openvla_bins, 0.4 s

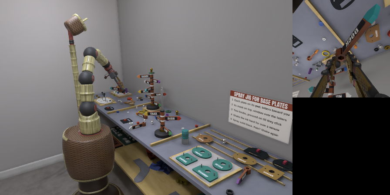R -252 -104 2243, 52 82 24, 2 -29 96, 30. Base. Camera 761, -5 -96 -28

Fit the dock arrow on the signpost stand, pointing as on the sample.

136 101 104 124 74 111 41 128 128 128
